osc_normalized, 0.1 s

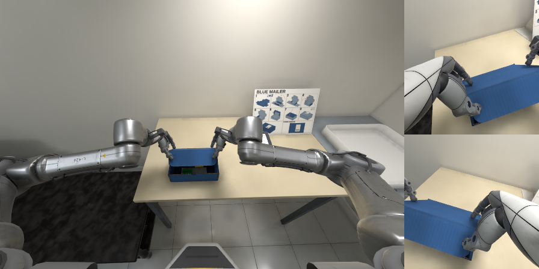R 518 -49 182, -15 40 -90, 99 -1 -17, 35, tips 13 15 134, 16 86 136, 7 47 80, -11 43 72. L 511 133 182, -13 -41 -91, -98 -7 17, 33, tips 13 -16 134, 16 -83 136, 7 -47 80, -10 -43 71. Base. Head 0 45. Camera 136 0 665, 71 0 -71, 0 -100 0

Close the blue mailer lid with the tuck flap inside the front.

[-0.008, 0.000, -0.023, 0.006, -0.111, -0.002, 0.37, 0.000, 0.000, 0.000, 0.000, 0.000, 0.000, 0.000, 0.000, 0.000, 0.000, 0.000, 0.000, -0.007, 0.000, -0.022, 0.001, -0.113, 0.001, 0.42, 0.000, 0.000, 0.000, 0.000, 0.000, 0.000, 0.000, 0.000, 0.000, 0.000, 0.000, 0.000, 0.000, 0.000, 0.000, 0.000, 0.000]
